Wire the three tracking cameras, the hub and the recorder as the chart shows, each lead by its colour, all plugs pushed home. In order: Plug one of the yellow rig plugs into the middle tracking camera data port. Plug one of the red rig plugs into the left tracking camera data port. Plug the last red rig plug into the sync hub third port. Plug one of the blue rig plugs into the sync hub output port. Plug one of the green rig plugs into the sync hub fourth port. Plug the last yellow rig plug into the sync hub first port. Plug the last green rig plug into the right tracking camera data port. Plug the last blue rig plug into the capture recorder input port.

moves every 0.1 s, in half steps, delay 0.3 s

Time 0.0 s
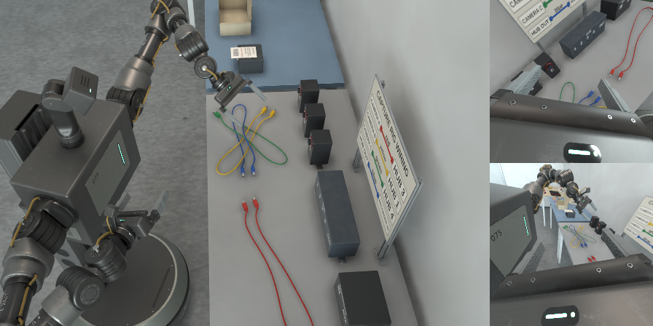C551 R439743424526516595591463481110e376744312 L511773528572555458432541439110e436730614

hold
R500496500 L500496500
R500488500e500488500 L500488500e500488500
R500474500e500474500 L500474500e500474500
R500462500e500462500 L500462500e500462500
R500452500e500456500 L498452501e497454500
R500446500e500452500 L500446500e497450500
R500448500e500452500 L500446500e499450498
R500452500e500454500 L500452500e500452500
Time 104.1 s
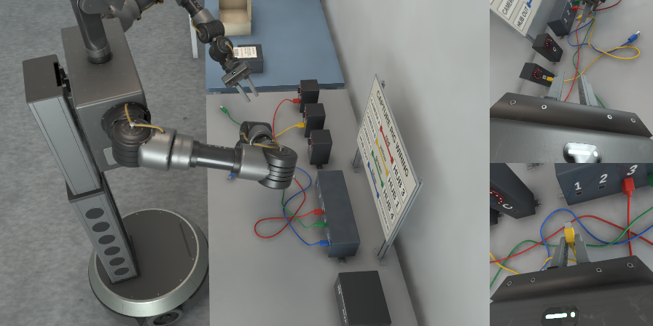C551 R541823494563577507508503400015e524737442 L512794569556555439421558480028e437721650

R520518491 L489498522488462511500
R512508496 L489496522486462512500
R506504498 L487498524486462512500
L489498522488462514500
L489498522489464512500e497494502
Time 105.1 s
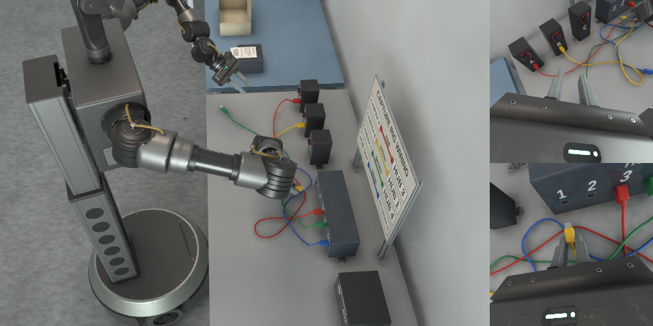C551 R550830489564577504506500400015e523739436 L506792580575559469443533425028e429723654

L488498521488462514500
L486500522489462512500
L484500523489462512500
L486498525488462514500e543456470
L484498523488462514500
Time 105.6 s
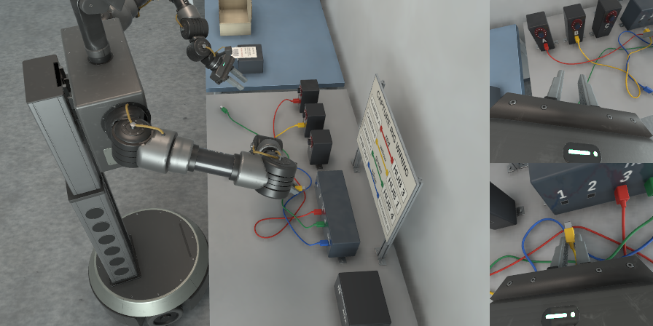C551 R550830489564577504506500400015e523739436 L503792586575565487468519407028e432718653

L484500523489462512500e549458458
L484500523489462512500e551456454
L486500522489464512500e547458455
L488500521491466511500e539460458
L490500517492474510500e528480471
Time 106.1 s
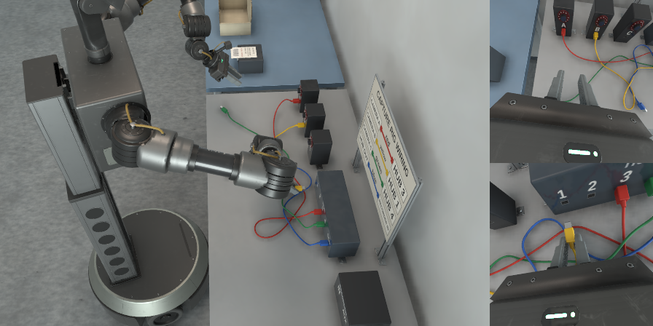C551 R550830489564577504506500400015e523739436 L499792591570572503498506400028e442708646

L491500511496482508500e516494484
L495500506498490504500e510498490
hold
hold
L500500500
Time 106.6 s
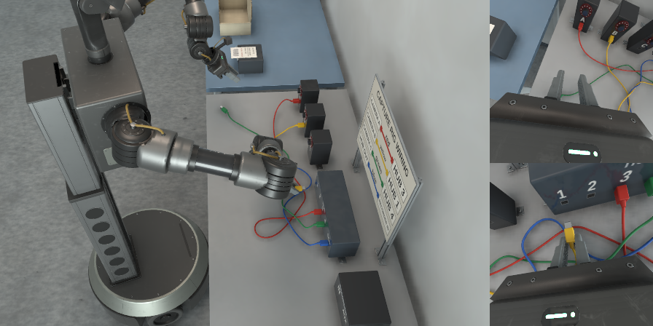C551 R550830489564577504506500400015e523739436 L497791595562577513520500402028e449701639

hold
R503500500
R510500500
R523500501
R533498501502502499500
R537498501
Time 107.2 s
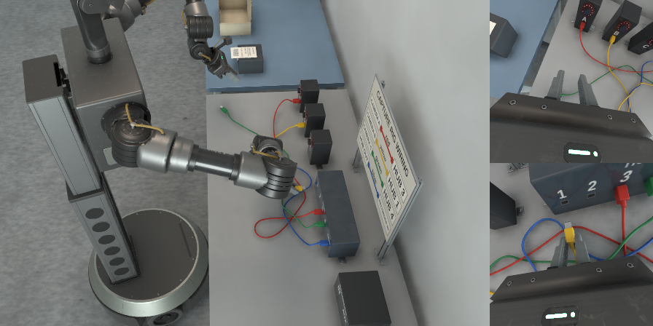C551 R550830489564577504506500400015e523739436 L497791595562577513521500402028e450701638

R534498500
R530498501499500498500
R523498501
R517500500
R512500499
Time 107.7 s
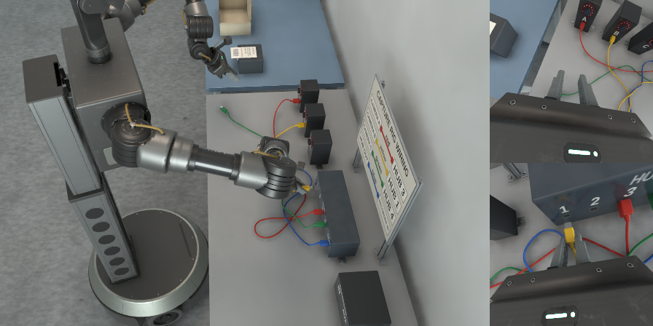C551 R557830490564577504505501400015e523738435 L497791595562577513521500402028e450701638

R510498500
hold
hold
hold
R507500500
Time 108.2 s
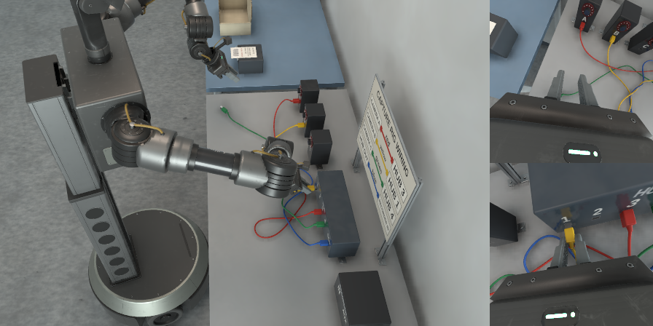C551 R561830490564577504506500400015e523738435 L496791595562577513521500402028e450701638

R510500500
R513502501
R517502500
R520502501
R523504501
hold
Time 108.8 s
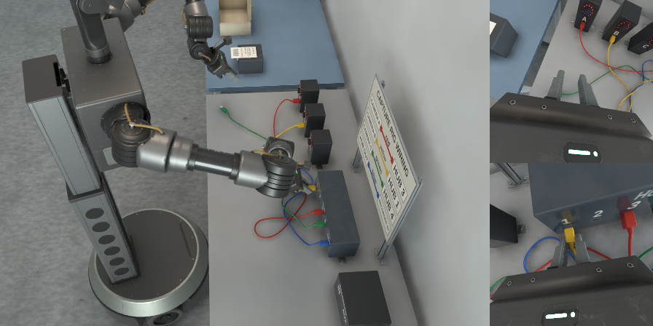C551 R562830490564577504506500400015e523738435 L496791595562577513521500402028e450701638

R514504500
R507502500
R500500500
R497498500
R494498499
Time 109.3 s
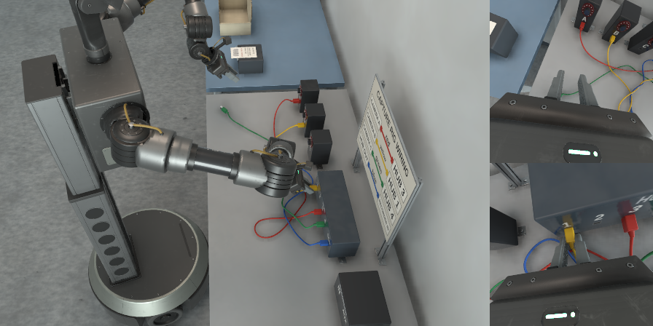C551 R563830490564576504506500400015e523738435 L496791595562577513521500402028e450701638

hold
hold
R494498499500500500510
hold
hold
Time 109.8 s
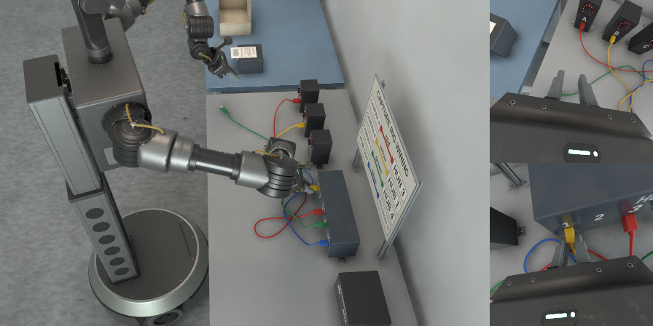C551 R563830490565576504506500400015e523738435 L497792595562577513521500402028e450701638

hold
R498498501 L500502500
R490488500e502490503 L497506500501506502500
R477472502e504484499 L493512500500512503500
R460454509504494502500e502474489 L488522504500522503500
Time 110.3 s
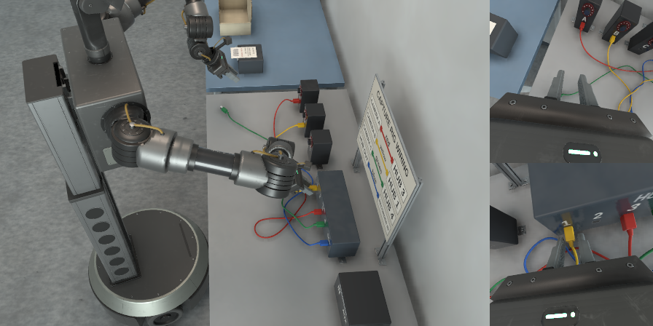C551 R562830490565576504505500400025e523738435 L496791595562577513521500402028e450701638

R445440519508488504500e502464482 L483530504500530503500
R437438532512480506500e501462473 L480538507502536503500
R436442545516474509500 L479540505502540503500
R436446552520468511500 L479540505501542504500
R436448555521464512500 L479538505501542504500
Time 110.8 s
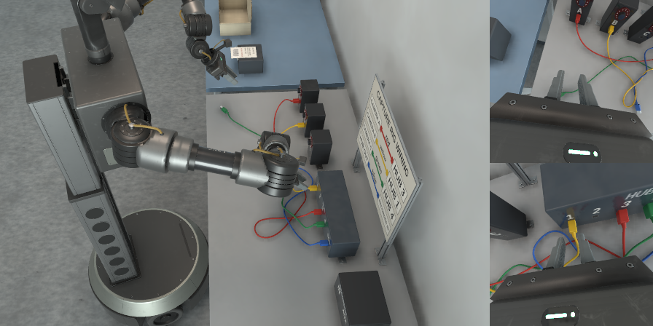C551 R555822491563577508509503400025e523733433 L495796596561579505508501400028e441709647

R434446556522464511500 L479540505501542504500
R432446557522464511500 L476542504501542504500
R432446557522464511500 L475542506501542504500
R432446557522462511500 L476542507500542503500
R432444557522462511500e491490472 L477540506501542504500e479512508
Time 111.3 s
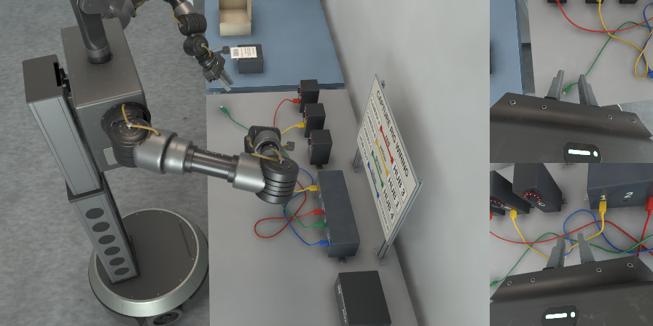C551 R539808503551578535534519408025e522727423 L490806597557581486473502404028e422722658

R431444555522464511500 L475540506501542504500e490506502
R435446553522466511500 L477538506501540504500
R438450548520468511500 L477538506501536504500
R451458539516474509500 L483528504501528504500
R468472525511482505500 L488518504501518502500
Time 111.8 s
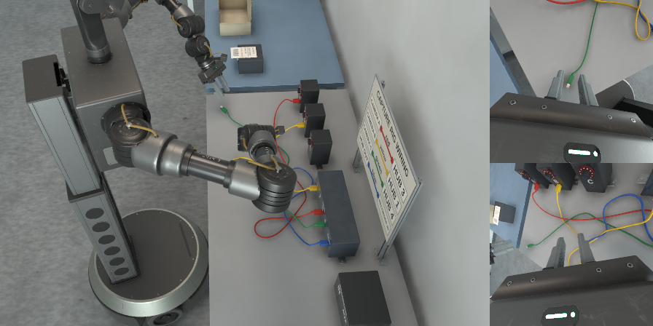C551 R522795517530573561556538427025e520724416 L484816598545583468441501419028e415727660

R484486511507490503500 L494510502
L497504500500504500500
R498500501
hold
hold
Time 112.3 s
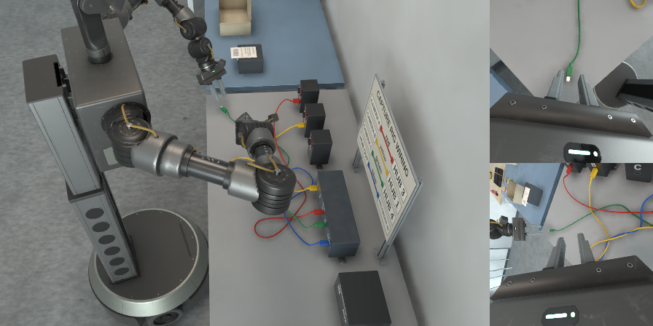C551 R512786525513567573566549444025e520724414 L480822600536584460425500433028e415728660

L503510498500498500500
L505524494
L509540491501498502500
L509548491501498502500
L507544495
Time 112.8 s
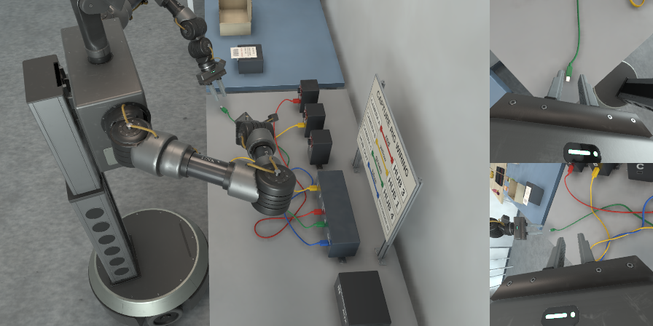C551 R512786525512567574566550444025e519725414 L480823599536584460425500434028e415729660

L503538498500498500500
L500528500
L500522500
hold
L500504500
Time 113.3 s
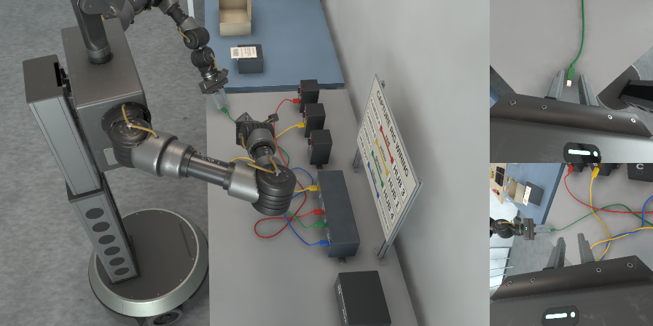C551 R512786525512567574566550444025e519725414 L482833598535585461426500433028e419735657

hold
L500500500500500500472
L500500500
hold
hold
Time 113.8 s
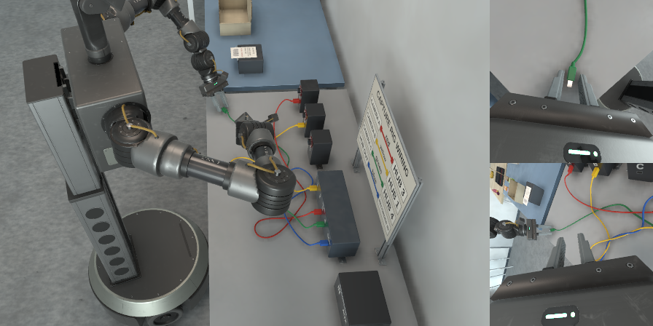C551 R512786525512567574566550444025e519725414 L482836598536585461426500432028e420737657

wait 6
R501508509 L500488500
R505520521 L500476500e496482505
R509534538 L504460495499504496500e496476505
R510542546 L509454489501508492500e501472504
R510546549 L517458479500516486500
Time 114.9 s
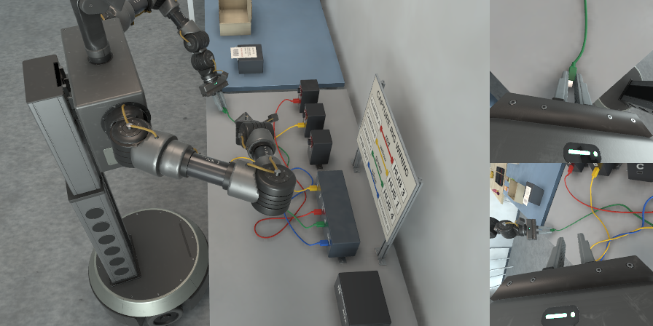C551 R512787525512567574566550444025e520725415 L482835598536585461426500432013e420737657

R508540546 L524466468499522481500
R506528533 L530474462500528476500
R502518520 L532476458501530473500
R501508509 L532480458501530473500
L532480458499530474500
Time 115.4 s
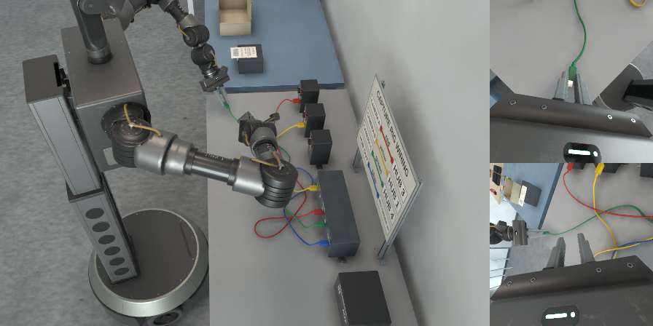C551 R514797536512567574566550444025e522733426 L485826594539582457421507440013e420732658

L532480458501530473500
L530480459501530473500
L530480459501530473500
L530480459499530474500
L531478457499530474500
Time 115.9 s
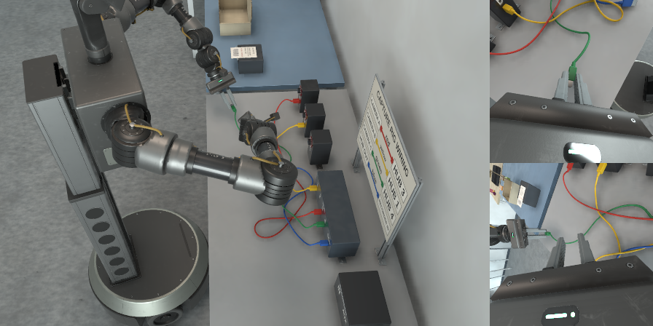C551 R514799539512566574566550444025e522735428 L493821584544572447411526462013e424734656

L531478457501530473500
L530480459501530473500
L529480461501530473500e533498482
R500500500 L527480459501530473500
L527480459501530473500
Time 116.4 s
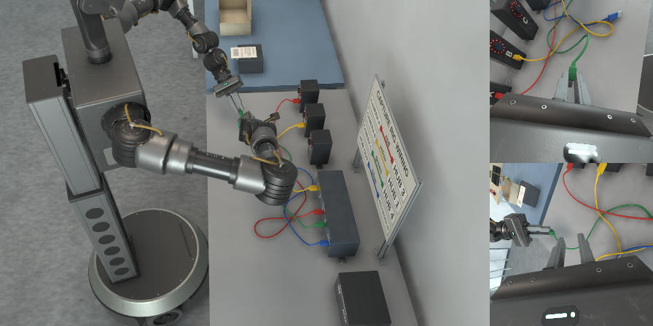C551 R514799539512567574566550444025e522735428 L500816574544562435413547485013e430736652

L527480459499530474500
L527480459499530474500
L527480459501530473500e543494470
L529480458501530473500e559470462
L529480458502530474500e572452450
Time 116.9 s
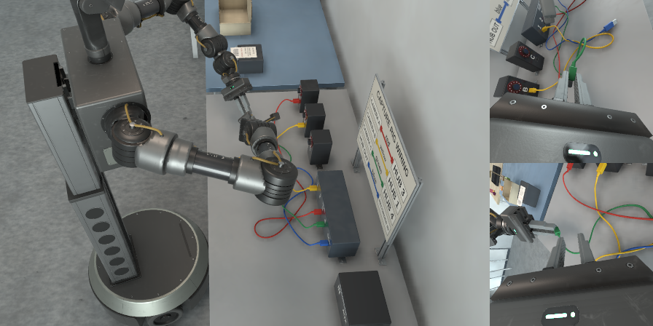C551 R515799539512567574566550444025e522735428 L507811563539553424425566507013e438737647

R502500499501500502500 L527482459502530474500e574452441
L525482463500528476500e565460440
L522484465500526476500e556472441
R497500500 L516486474499520481500e540484455
L510490483499514488500e524492471
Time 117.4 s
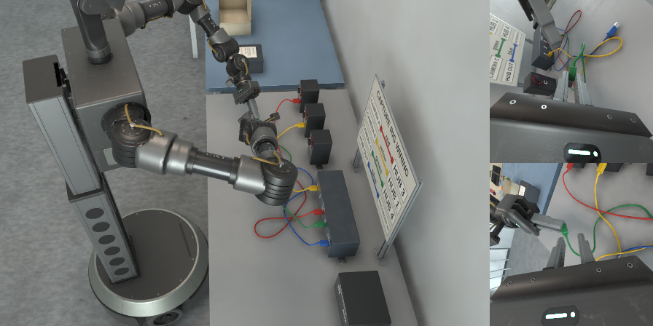C551 R515799539512566574566550444025e522735428 L515806553529545416446580525013e453730636

L504496492
L502498496500502497500
hold
hold
hold
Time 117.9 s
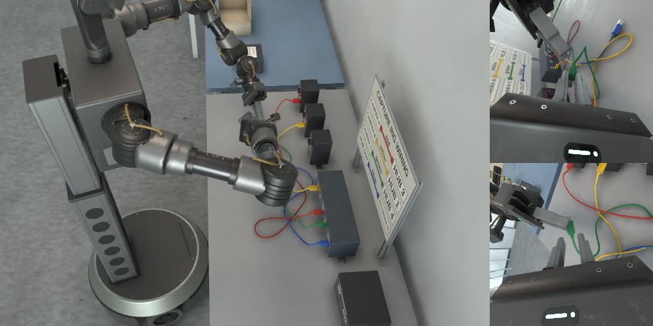C551 R515799539512566574566551444025e522735428 L518803548522542412462587532013e462726626

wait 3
R500506507
R503512515499500498500
R504520524
R506522525
R504522524
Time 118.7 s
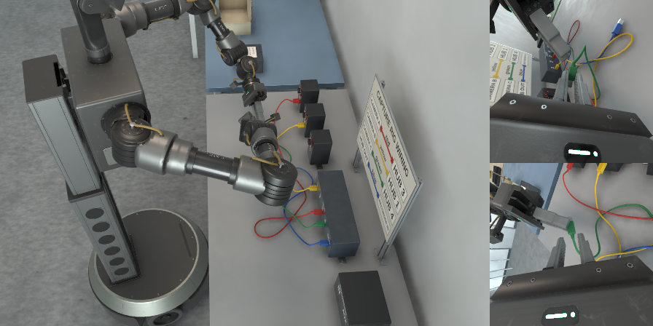C551 R515800540512566574566550444025e522736428 L518803547522542412462587532013e462726626

R505516518499500498500
R502510510
R501504504
Re501498502
R500498500500500500475
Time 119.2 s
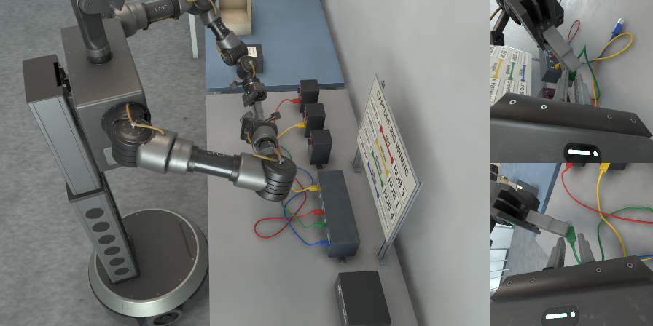C551 R516805545512567573567549444025e522739434 L518803547522542412462587532013e462726626

hold
R499500498
hold
L500500500500500500515
hold
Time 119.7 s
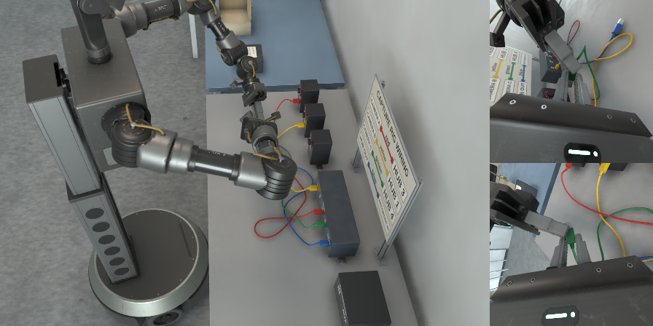C551 R516805545513567573567549444016e523739435 L518803547522542412462587532013e462726626

hold
hold
L500498503
L496494512
R502502499500502500500 L492488527498498501500
R508506497496506498500 L488480542498494504500
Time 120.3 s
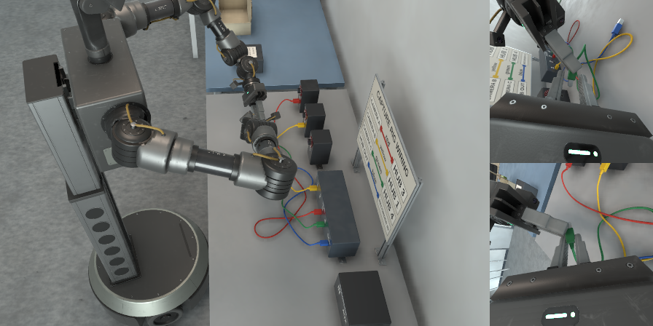C551 R516805545512567573567549444015e523739435 L518803547522542412462587532028e462726626

R514510495492514496500 L487476551495488506500
R520514491488522494500 L488480542492480510500e455496551
R527520486484528491500 L490486531489472515500e446516555
R533524484480532489500 L492490523487468516500e447522549
R535526483478534489500 L492492523487466516500e453520540
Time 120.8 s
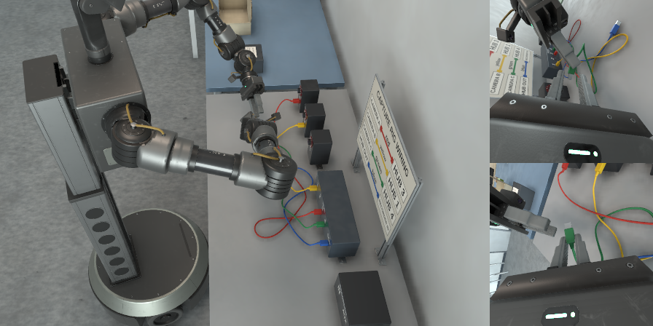C551 R518806545516568571565547440015e523739436 L517800555525541412459586529028e458723632

R535524483478534489500 L493492522487464516500e455514537
R535524480478534489500e500484580 L492494520487464519500e450524537
R534524479478536489500e497488587 L492494520487464519500
R534524479478536489500 L492494523487466516500
R532524480478536489500 L492492523487466516500
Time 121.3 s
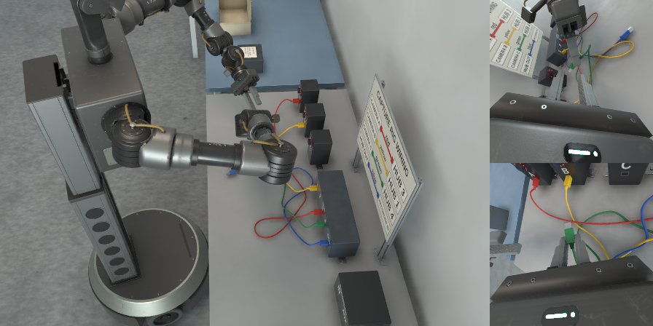C551 R525812541538576553549531419015e524737448 L514797561543537417443582507028e446727643

R532524480479536490500 L490494521487466516500
R532524480480534489500e479502588 L490494521487464516500
R532524480480532489500e474492592 L490494521487464516500
R536528482483526490500e477492572 L492494523487464519500e464518518
R537532486488518494500e484504543 L492496523487466519500e464520515
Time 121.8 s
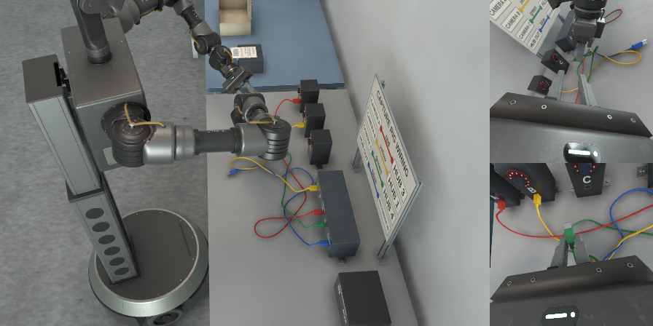C551 R533818536556579525525512404015e521737468 L512796567560536429433571479028e435731650

R539538490493510497500 L492496523487466516500e470512513
R538538491 L490496521487466516500
R531528495 L490494521487464516500
R520518498 L489496522488464518500
R510510500 L487496524488466518500
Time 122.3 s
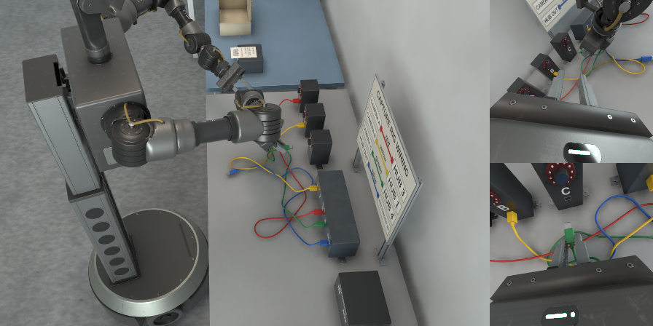C551 R542826532564577504507500400015e517738482 L510795573574539445434557451028e427734654

R504504499 L487496524485466518500
L487496524485464518500
R502500499 L489498522488464518500
L489496522488466518500
L487496524488466518500e517472496
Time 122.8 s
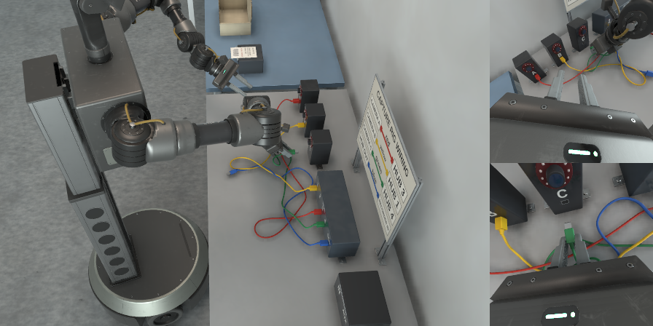C551 R547830532564577504506500400015e517740481 L507793578581546464445540427028e424734655

L486498525488464518500e525458494
L486498522488464518500
L485498520488466518500
L486498522487466519500e546438478
L484498523487464519500e558432467
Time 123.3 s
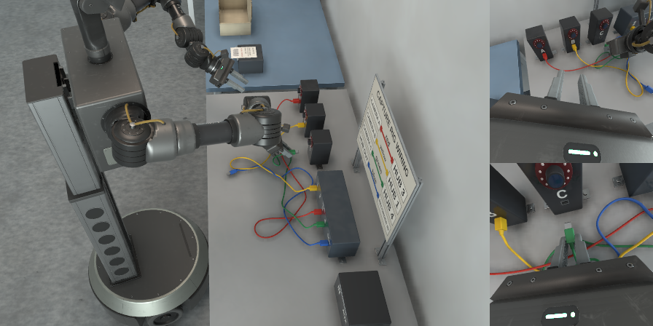C551 R547830532564577504506500400015e517740481 L504793584582555483465524410028e427728655

L484498523487464519500e568428457
L484498523488464518500e573422444
L484500523489464520500e566432441
L484498523489466520500e555440447
L486498522491468519500e542454456
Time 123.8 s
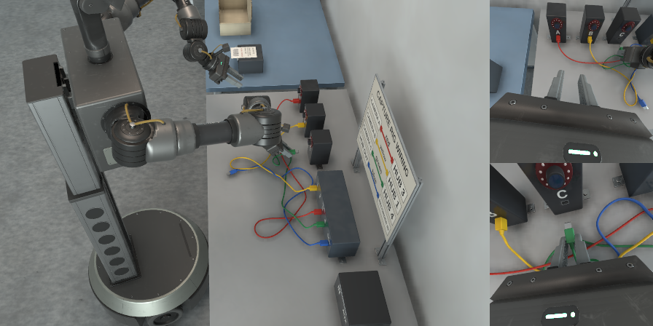C551 R547830532564577504506500400015e517740481 L500792590575566499491509401028e438714649

L488500518493474515500e528476471
L492500513497482510500e517490483
L495500506499490506500
L497500502500496503500
hold
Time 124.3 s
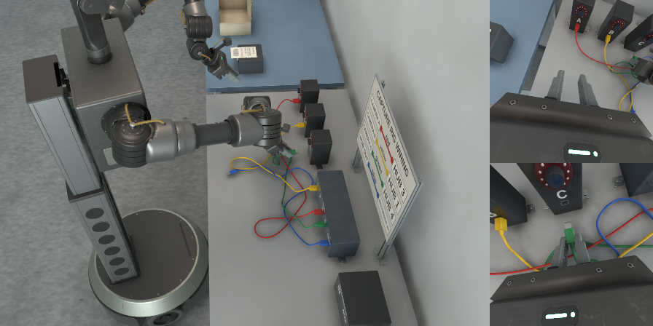C551 R547830532564577504506500400015e517740481 L497791595564576511517500401028e449702639

hold
hold
R507500500
R517500500
R529498499500502500500
R536498499
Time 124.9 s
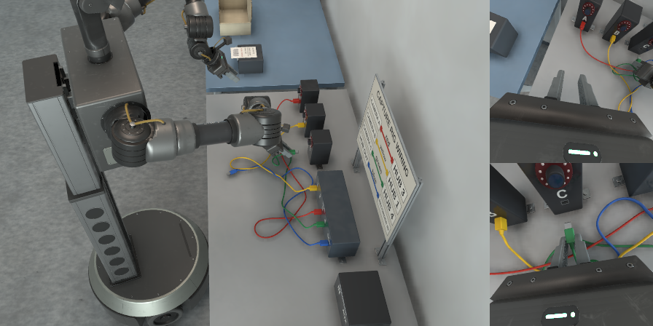C551 R547830532564577504506500400015e517740481 L496791596562578513521500402028e450702638

R537498501
R533500501
R526500502
R520498501
R516498501
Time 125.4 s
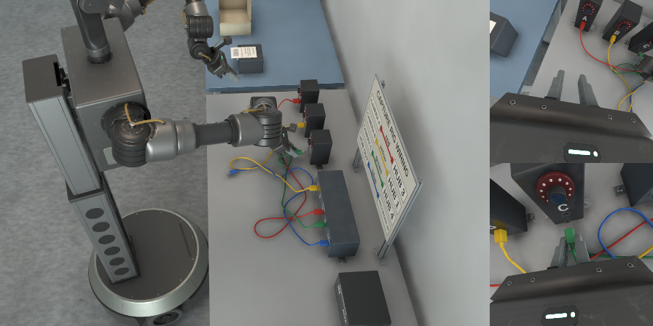C551 R554830532564577503505499400015e517739480 L496792595562578513521500402028e450702638

R511500502
R507498500
hold
hold
R507500500
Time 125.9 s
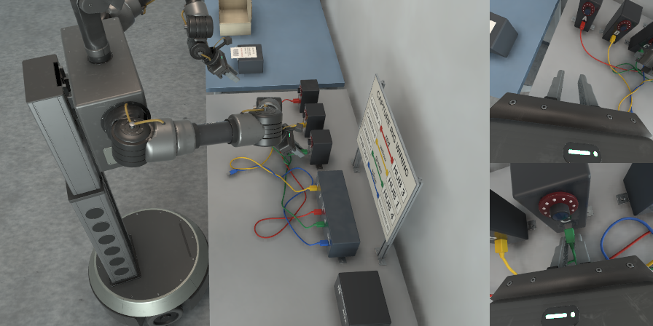C551 R558830532564577503505500400015e517739480 L496791595562578513521500402028e450702638

R510500500
R516502501
R517502500
R520502501
R523504501
hold
